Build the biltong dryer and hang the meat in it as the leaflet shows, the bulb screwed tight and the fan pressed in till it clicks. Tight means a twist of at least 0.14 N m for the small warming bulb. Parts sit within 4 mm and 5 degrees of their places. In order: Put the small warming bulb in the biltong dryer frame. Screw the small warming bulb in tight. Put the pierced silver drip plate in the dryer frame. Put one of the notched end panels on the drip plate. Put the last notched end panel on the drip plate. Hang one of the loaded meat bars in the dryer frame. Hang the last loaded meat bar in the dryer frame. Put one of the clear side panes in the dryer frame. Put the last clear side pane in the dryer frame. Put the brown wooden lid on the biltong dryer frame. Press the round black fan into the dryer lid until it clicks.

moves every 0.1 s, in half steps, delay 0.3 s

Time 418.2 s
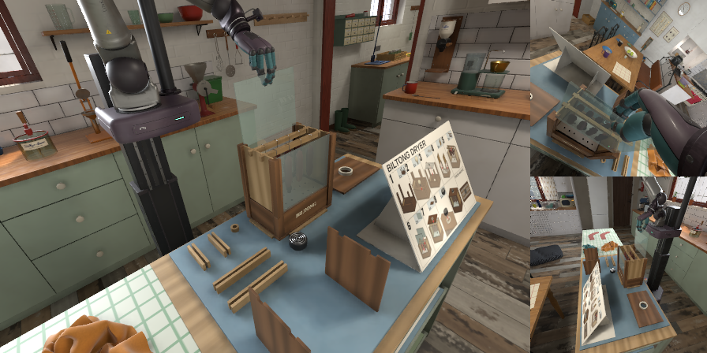C531 R499538446508600498569493428000t515538624i526552625m506551625r490543556l478542551e410452416

R499504504497500504500
R503512509495500505500i494483491
R506524511495500505500i496481490
R507538509495500505500
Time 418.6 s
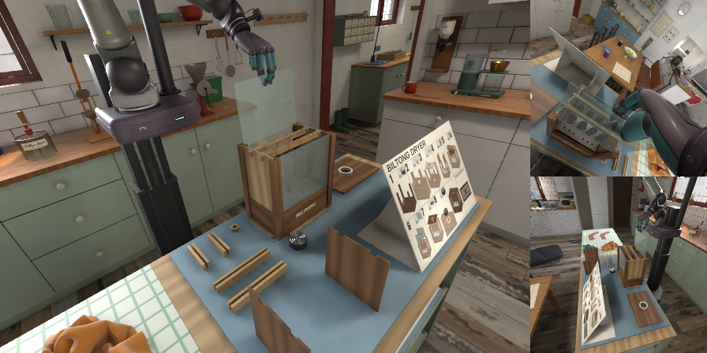C531 R499539446508600498569493428000t515538624i524552625m506551625r490543556l478542551e410452416

R503558507i495483491
R499576504498500502500
R496590501
R496596501
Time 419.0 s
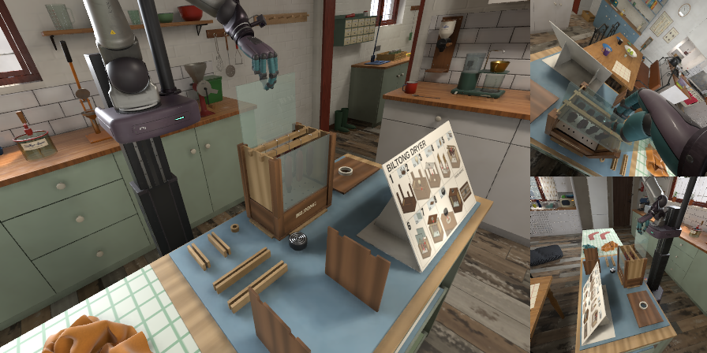C531 R500542447505600496569493428000t514538624i523552625m506551625r490543556l478542551e415453417

R496600501
R496600501
R494600499e578558483
R494598499
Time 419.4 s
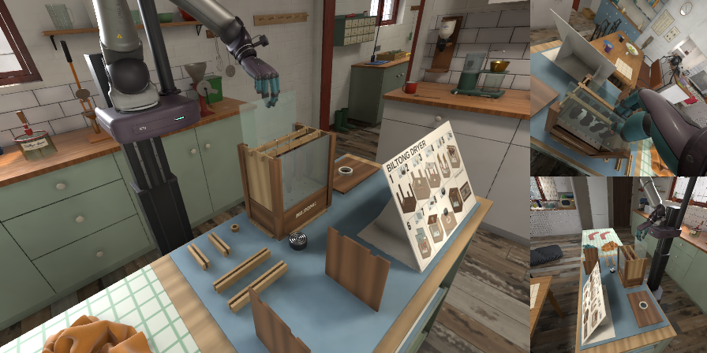C531 R501557447504600495569493428000t515538624i524552625m506551625r490543556l478542551e425457416

R494590499
R496580501
R496562501
R496546501
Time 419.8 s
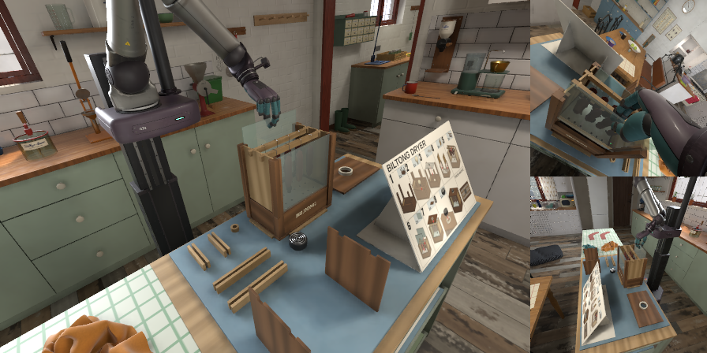C531 R501573447504600495569493428000t515538624i524552625m506551625r490543556l478542551e437465413

R496526501
hold
hold
hold
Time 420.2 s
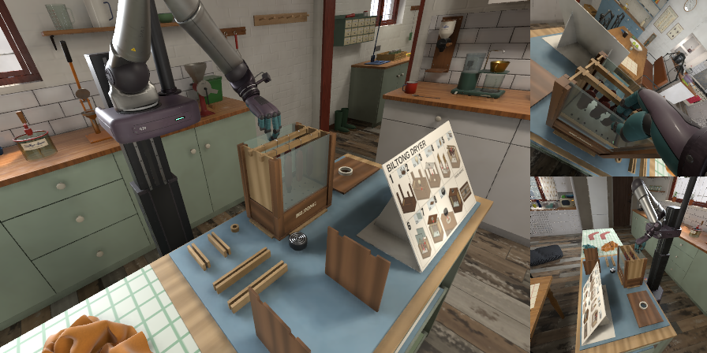C531 R501583447504600495569493428000t515538624i524552625m506551625r490543556l478542551e445472412

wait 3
Rt501522491i498491496m499488493
Rt500501500i500499500m500499500
Rt500498500i500502500m500502500
R498500500t500496500i500504500m500504500
Rt500494499i500507499m500509499r500499502l500499501
Ri500508500m500509500r500500504l501498505
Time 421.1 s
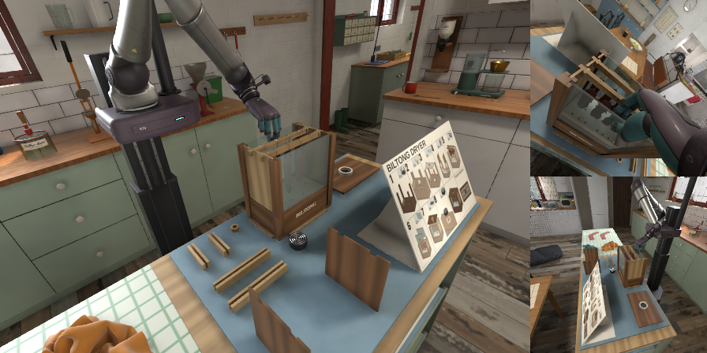C531 R500584447505600495569493428000t515538624i524553625m506552625r490543556l478542551e447473412

Rt500498500i499505501m500506500r500499505l500499503
Rr500497505l501498506
Rr500497504
Ri500499500r500498503
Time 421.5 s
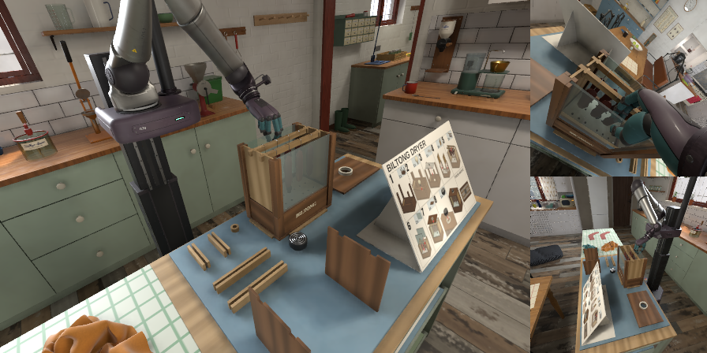C531 R501585447504600495569493428012t515532624i524560624m506559625r490543558l478541552e447474412

R496490499m500502501r500500502l500500502
R496478499r500500502
R496460499
R496444501e461466503
